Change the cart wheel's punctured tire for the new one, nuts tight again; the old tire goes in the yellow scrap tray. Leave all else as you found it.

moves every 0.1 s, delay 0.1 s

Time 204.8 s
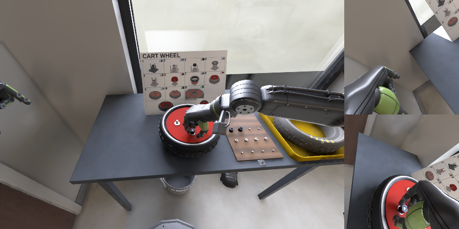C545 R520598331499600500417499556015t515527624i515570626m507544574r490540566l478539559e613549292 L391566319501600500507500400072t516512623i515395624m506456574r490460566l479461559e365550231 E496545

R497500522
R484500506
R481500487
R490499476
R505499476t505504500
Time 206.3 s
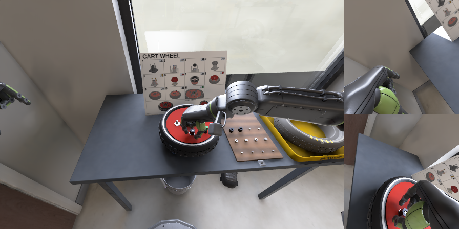C545 R519599329500600501417500556012t515527625i515566625m507544574r490540566l478539559e612549293 L391566319501600500507500400072t516512623i515395624m506456574r490460566l479461559e365550231 E496545

R512500523
R498500523t499500500
R484500506
R480499486
R490499476e497495502
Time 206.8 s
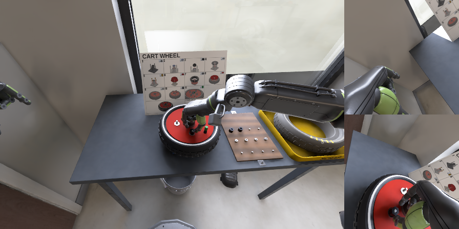C545 R516599333500600500417500556015t510524624i515566625m507544574r490540566l478539559e608550296 L391566319500600500507500400072t516512623i515395624m506456574r490460566l479461559e364550230 E496545

R505499477t506504500e509498491
R518498492e514501485
R522500512t501501500e511502488
R512500522e502500498
R498500523
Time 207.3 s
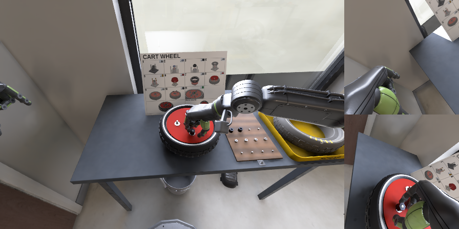C545 R521599332499600501417499556014t515528624i515571626m507544574r490540566l478539559e613550292 L391567319501600500507500400072t516512623i515395624m506456574r490460566l479461559e365550231 E496545

R484500507i500496499
R480499487i500499500
R490499476
R505499476
R517499492
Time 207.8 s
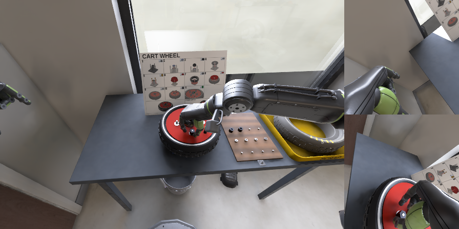C545 R517599329500600500417500556012t515527624i515566626m507544574r490540566l478539559e610549294 L391566319501600500507500400072t516512623i515395624m506456574r490460566l479461559e365550230 E496545

R521499513
R512499523
R498500523
R484501506
R481500486e488494511
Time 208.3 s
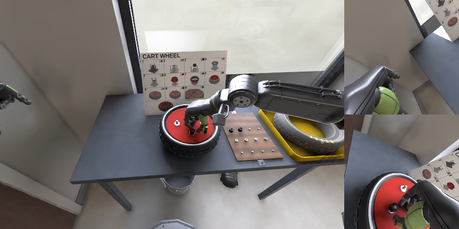C545 R519599336500600500417500556012t515528624i515566626m507544574r490540566l478539559e611550294 L391566319500600500507500400072t516512623i515395624m506456574r490460566l479461559e364550230 E496545

R490499476e497495502
R505497478
R518499493
R522500513
R513500517
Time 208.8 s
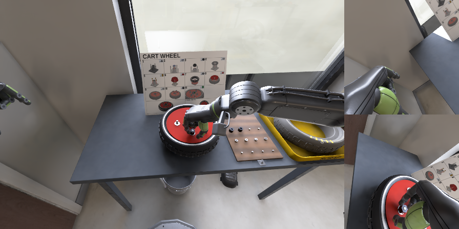C545 R519599330499600500417499556013t515528624i515568626m507544574r490540566l478539559e612549293 L391566319501600500507500400072t516512623i515395624m506456574r490460566l479461559e365550231 E496545

R498500507
R489500497i500495499
R492499496i500498499
hold
Ri500501500
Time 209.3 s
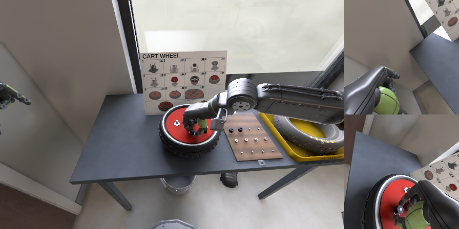C545 R518599332500600500417500556011t515528624i515564625m507544574r490540566l478539559e611549294 L391566319501600500507500400072t516512623i515395624m506456574r490460566l479461559e365550231 E496545

hold
R502499500500495500500t500503500i500498500m500500499
R502499500500486500500t501508498i501493498m500500497r500501498l501500498
R501499500500480500500t500504499i500497499m500499500r500501500l501500500
R501499499500479500500t500498501i500501501m500500501r500500501
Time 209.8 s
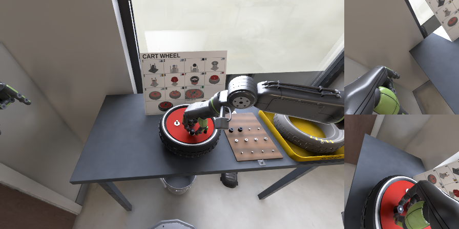C545 R518599332500600500409500540005t516532623i516562624m507544573r490541565l479539558e610550294 L391566319501600500507500400072t516512623i515395624m506456574r490460566l479461559e365550231 E496545

R501499499500483501500t500502500i500498500l500500501
Rt501515496i502486496m500500498r500500498l500500498
R501499499500498500500t502527490i504475490m500500497r500500497
Rt503527488i505474488m500500497r500500497l501500497
R501499499500506500500i505474488m500500497r500500497l501501497
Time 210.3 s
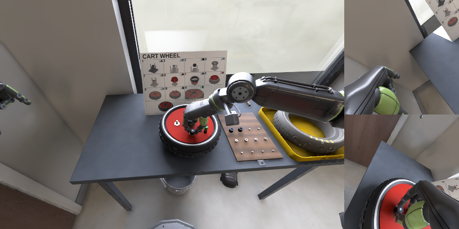C545 R518599332500600500403500526002t515535624i516560625m507544571r490540563l479539557e610551295 L391566319501600500507500400072t516512623i515395624m506456574r490460566l479461559e365550230 E496545

R501499499500517500500t503526489m500500497r500500497e504492496
R501499499500527500500m500500497r500500497l500500498
R501499499500534499500m500500497r500500497l500500498
R501499500500537499500
R501499500501538500500t507526489m500500497r500501497l500501498
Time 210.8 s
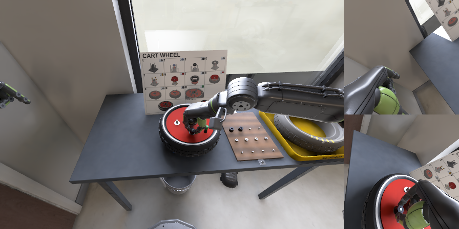C545 R518599332500600500423501564002t512535623i516560625m507544567r490540559l479540554e610547294 L391565319501600500507500400072t516512623i515395624m506456574r490460566l479461559e365550231 E496545

R502499500501536500500
R502499500500533500500t509526489m500500497l500501498
R502499500500529500500
R502499500500523500500m500501498r500501499l500501499
R502499500500515500500
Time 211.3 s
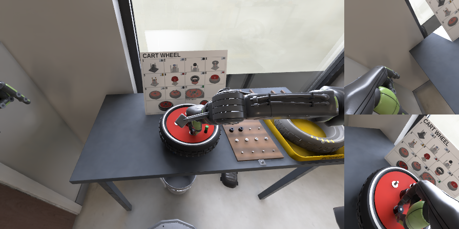C545 R518599332500600500477500597002t512535623i517560624m507544563r490541557l478541551e602547302 L391566319501600500507500400072t516512623i515395624m506456574r490460566l479461559e365549231 E496545

R502499500500507500500
Rt510527488i504475489r499502499
hold
hold
R501499499500500500500
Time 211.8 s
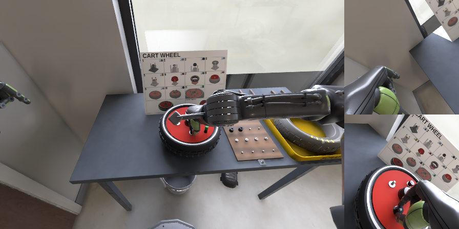C545 R518599332499600500482499598003t513534623i516560625m507545563r490543556l478542551e600547303 L391565319501600500507500400072t516512623i515395624m506456574r490460566l479461559e365549231 E496545

hold
hold
Rt511528488i505476489
hold
hold
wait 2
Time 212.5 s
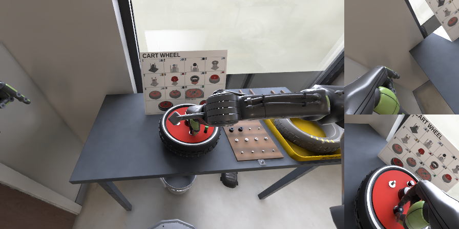C545 R518599332500600500482499598003t513534624i516560625m507545563r490543556l478542551e600547303 L391565319501600500507500400072t516512623i515395624m506456574r490460566l479461559e365549231 E496545

Rt508520492i503483493
Rt503506499i501495499
Rt500499500i500501500
Rt500497500i500503500
Rt500497500i499503500
hold
R501496499i500501500
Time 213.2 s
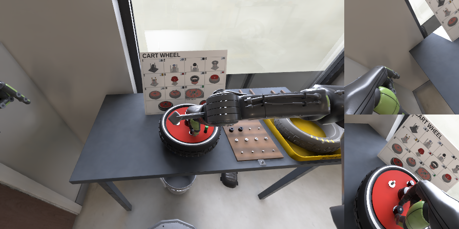C545 R518599332500600500483500598009t512531624i515564625m507545563r490543556l478542551e600547303 L391565319501600500507500400072t516512623i515395624m506456574r490460566l479461559e365549231 E496545

R502485500t501497500m500500502r500499502l500499501
R508477502500499499500t502496500i500503500m500499507r500498506l501498505
R525480508500494499500m499500507r500498504l500498504
R541488513500489500500t502496500i500504500m499499507r500499507l501498504
R549495516500487501500m500500505r500499505l501499504
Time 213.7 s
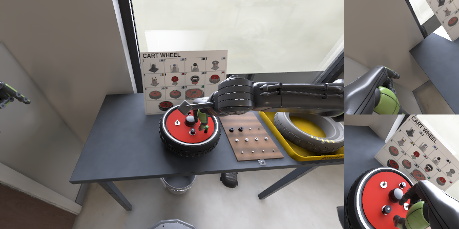C545 R526591335501600500476500597014t514527624i515567625m506544569r490541560l478540555e605544299 L391566319501600500507500400072t516512623i515395624m506456574r490460566l479461559e365549231 E496545

R551499516499487501500t501496500i500504500m500499504r500499505l501500504
R551499517500486500500m500500502r500500502
R550499518500486500500t500496500i500504500m500500501r500500501
R551499518500486500500l500500501e516502470
R550500517500486500500t500496500i500504500
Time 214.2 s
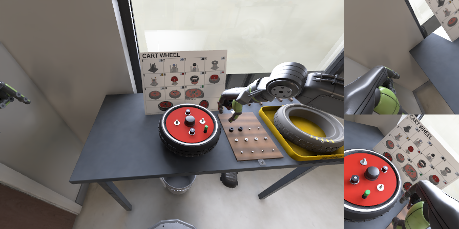C545 R556590345500600499450501587022t515521624i516573625m506543574r490540566l479539559e624548274 L391565319501600500507500400072t516512623i515395624m506456574r490460566l479461559e364550231 E496545

R551502518501486499500
R549508517501486499500t500497500
R538523512500489500500
R526537508500492500500
R513543504
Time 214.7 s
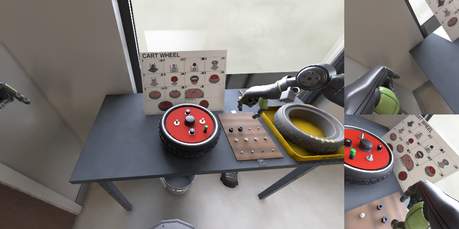C545 R577598352500600500434500575027t515518624i515576625m506543574r490540566l478539560e627551269 L391565319500600500507500400072t516512623i515395624m506456574r490460566l479461559e364550231 E496545

R503540501
R499531499
R499520499
R500509499
hold
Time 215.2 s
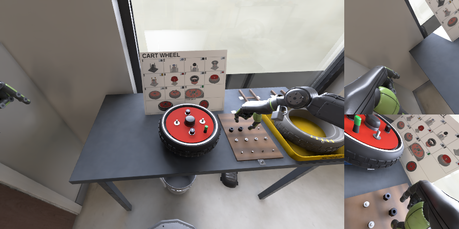C545 R579615353500600500432501574027t515518624i515576625m506543574r490540566l478539560e626556269 L391565319500600500507500400072t516512623i515395624m506456574r490460566l479461559e364549231 E496545

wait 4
R499498500
hold
hold
R500500499t500501500
R500502499t500503500i500498500
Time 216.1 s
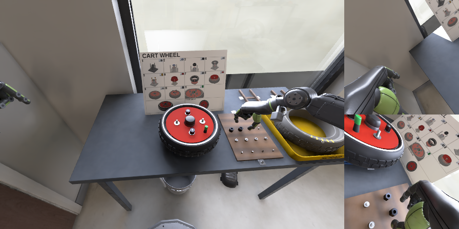C545 R579615353501600500432500574027t515518624i515576625m506543574r490540566l478539560e626556270 L391565319500600500507500400072t516512623i515395624m506456574r490460566l479461559e364549231 E496545

R501505500t500507500i500494500m500500498r500500498l501500498
R501507500t500504500i500496500m500500501r501500500l501500500
R500507499500499500500t500503500i500496500m500500501r500500501e499499503
R500507499t500503500i500497500r500500501l500500501e499497503
R500507500i500497500e499500502
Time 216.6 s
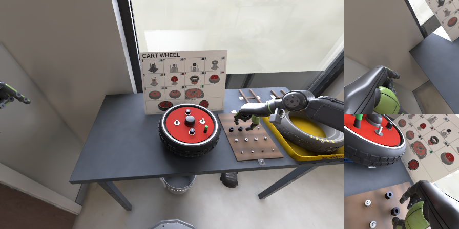C545 R579618353501600500432500573019t515523624i516571625m506543574r490540566l479539559e626555270 L391565319500600500507500400072t516512623i515395624m506456574r490460566l479461559e364549231 E496545

R500509500i500497500
R500508500t500503500i500497500
R500504499t500500501i499500500
R500501499t500505499i500496499m500500499r500500499l500500499
Rt500501500i500499500m499500500r500500499l501500500
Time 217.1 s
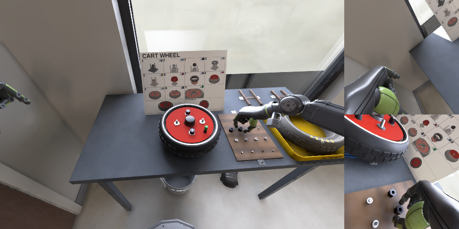C545 R579622353501600500432500573013t515527624i515567625m506543574r490540566l479539559e626556271 L391566319500600500507500400072t516512623i515395624m506456574r490460566l479461559e364550231 E496545

Rt500505499i500495499m500500499r500500499l500500499
Rt500508501i500493501m500500501r500500501l500500501
Rt500501500i500499500m500501500r500500501l500500501
Rt501506499i501495499m500500498r500500498l500500499
Rt501509497i502491497m500500497l501500497
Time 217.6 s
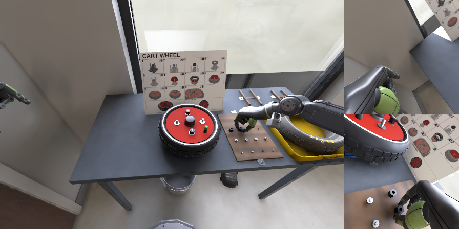C545 R579622353501600500432500573006t515532624i516562625m506544574r490540566l479539560e626557271 L391566319500600500507500400072t516512623i515395624m506456574r490460566l479461559e364550231 E496545

Rm500500497r500500497
Rt501510497i501491497m500500497r500500497l501501497
Rm500500497r500500497
Rm500500497r500500497l500500498
Rm500500497r500500497l500500498
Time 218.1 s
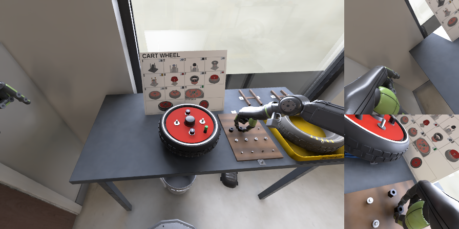C545 R579622353501600500432500573004t516533624i516561625m506544569r490540561l479540555e626557271 L391565319500600500507500400072t516512623i515395624m506456574r490460566l479461559e364550231 E496545

hold
R501498499m500500497r500501497l500501498
R501492499
R500485500m500500497l500501498
R500478500m500501498r499501499
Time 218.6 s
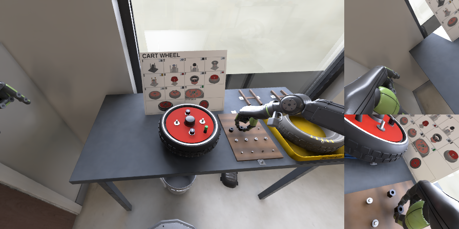C545 R579620353501600500432500573004t516534624i516561625m507544565r490541558l479541553e626556270 L391565319500600500507500400072t516512623i515395624m506456574r490460566l479461559e364550231 E496545

R500472500
R500462500
R499453500t500509497i501491497m500500499r500501499l500501499
R491451498500501500500
R480454497500502500500
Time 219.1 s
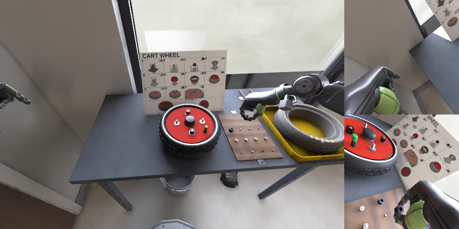C545 R578601353500600500432500573004t515534624i516561625m507545563r490542556l478542551e627553269 L391565319500600500507500400072t516512623i515395624m506456574r490460566l479461559e364550231 E496545

R465467495500503500500e494490512
R454481493500504500500e492489516
R448492493500505500500
R447497493500505500500
R447500492500505500500
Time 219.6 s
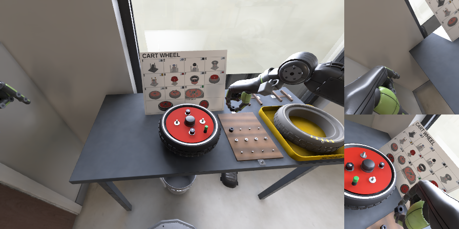C545 R553588350501600500438500578004t515533624i516561625m507545562r490542556l478542551e622547279 L391565319500600500507500400072t516512623i515395624m506456574r490460566l479461559e365549231 E496545

R447499492500506501500
R447499492500506501500
R447500492500505500500e471490533
R448499492500505500500
R449498492500505501500
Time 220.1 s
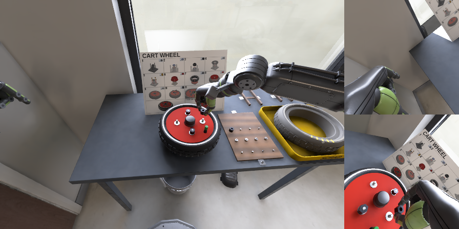C545 R526588347501600500445500584004t515533624i516561625m507545562r490542556l478542551e611544293 L391565319500600500507500400072t516512623i515395624m506456574r490460566l479461559e365549231 E496545

R451499492500505501500
R458501494501505500500
R474506496
R489511497500501501500
R498508498
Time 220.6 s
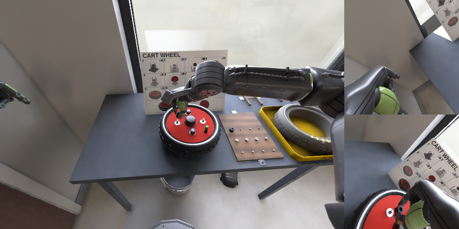C545 R505590344501600500452500588004t515533624i516561625m507545562r490542556l478542551e593542307 L391566319501600500507500400072t516512623i515395624m506456574r490460566l479461559e365549231 E496545

Re500498500
hold
hold
R501504499
R501508498
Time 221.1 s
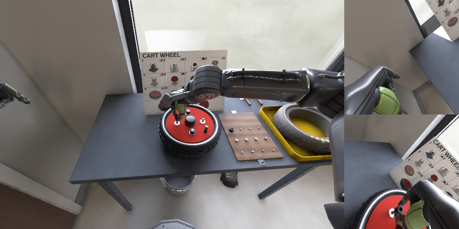C545 R504592344500600500452500588004t515533624i516561625m507545562r490542556l478542551e592542308 L391565319501600500507500400072t516512623i515395624m506456574r490460566l479461559e365549231 E496545

R501509498
R501508499
R501506499
R500504499t501507498i501493498r500501500
R500502499t500502499i500498499r500501500
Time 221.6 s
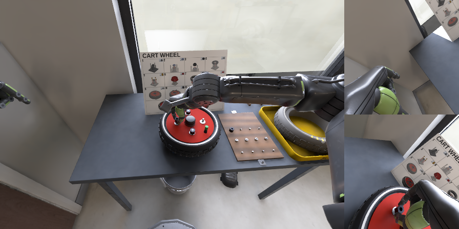C545 R504597344500600500452500588004t515534623i516561625m507545562r490542556l478542551e592545308 L391565319501600500507500400072t516512623i515395624m506456574r490460566l479461559e365549231 E496545

Rt500499500i500501500r500499500
Rt501498500i500502500r500499500
R501499499
hold
hold
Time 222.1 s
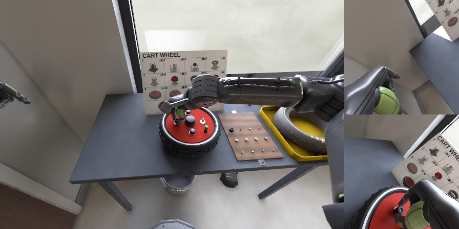C545 R504597344500600500452500588008t515531624i516563625m507545562r490542556l478542551e592546308 L391565319501600500507500400072t516512623i515395624m506456574r490460566l479461559e365549231 E496545

Rt500498500i500501500m500500502r500499502l500499501
Rm500499507r500499506l501498505
R502499499t500497501i500502501m500499505r500499505l500498504
Rm500499507l501498504
R502499499m500500505r500500502l500499504
Rm500500505r500500502
Rr500500502
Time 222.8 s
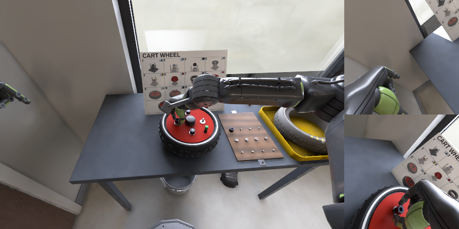C545 R504597344500600500452500588011t515528624i516566626m507543571r490541562l478539556e592546308 L391565319501600500507500400072t516512623i515395624m506456574r490460566l479461559e365549231 E496545

R502499501r500500502l501500502
R505498508m500500501r500500502
R505498513r500500502
R493498503
R480499489500500500500
